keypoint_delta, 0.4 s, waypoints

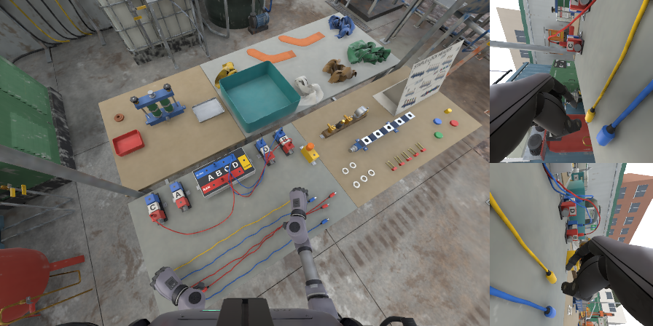R 291 845 160, 65 64 42, -36 -23 90, 12, tips 15 27 124, 22 65 125, 5 44 74, -11 40 66, -27 38 59. L -365 847 -208, -74 64 -22, 47 24 -85, 12, tips 15 -27 124, 22 -65 126, 5 -43 74, -11 -40 66, -27 -38 59. Base. Head 0 69. Camera 893, 0 93 36, 100 0 0

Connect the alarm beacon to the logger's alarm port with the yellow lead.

R500536500497499504500501496t500499500i500500500m500499499r500500499l500500500 L500534499497497505501500497t500499499i500500500m500500500r500500499l500500500 B500500500 E501500
